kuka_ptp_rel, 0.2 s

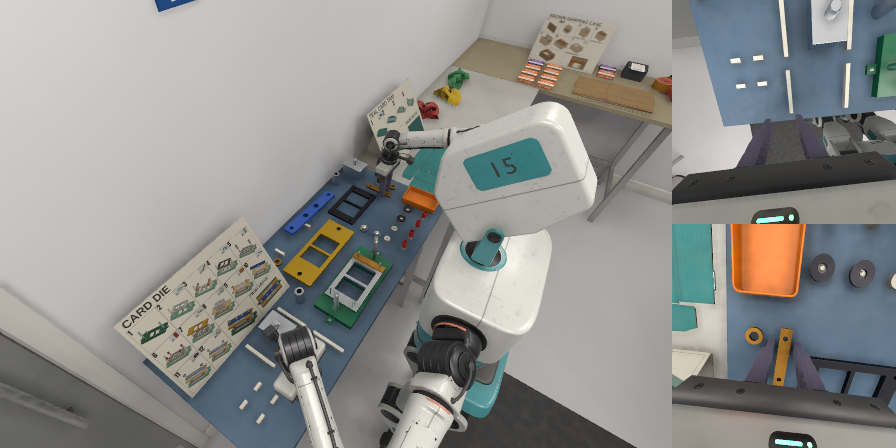R joints 107 63 -123 80 -79 74 16, 487 -465 893, 0 0 -100, 6 100 0, 34. L joints 129 90 -116 128 98 -101 38, 311 385 1001, 0 0 -100, -1 -100 0, 44. Torso joints 372. Base. Camera 126 569 1896, 33 -57 -75, -86 -51 2

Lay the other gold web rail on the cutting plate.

R: GRIP(0.5)
